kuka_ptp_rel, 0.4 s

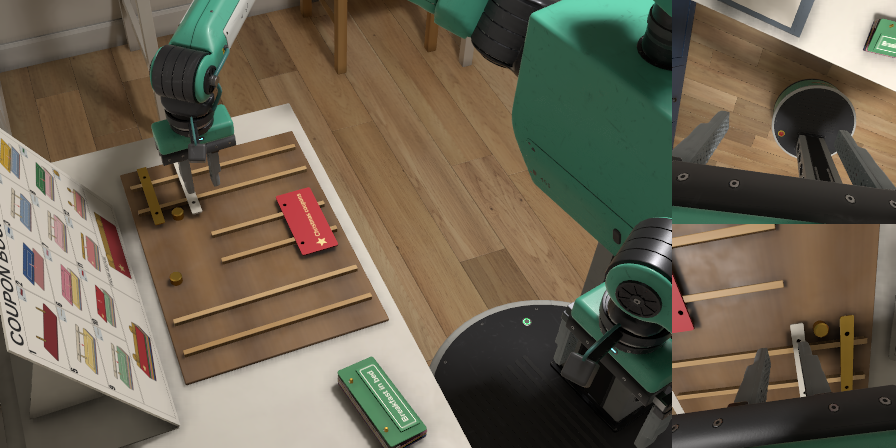R joints 115 63 -118 105 -81 82 -41, 551 -386 66, -1 0 -100, 98 -18 -1, 30. L joints 110 63 -79 127 -64 107 -111, 401 278 233, 0 0 -100, 0 -100 0, 110. Torso joints 554. Base. Camera 905 539 1059, -36 -56 -75, -84 54 0

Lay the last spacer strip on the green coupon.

R: PTP_REL {A1 -1.36, A2 3.66, A3 -0.11, A4 -3.14, A5 -1.75, A6 -0.03, A7 -4.69}
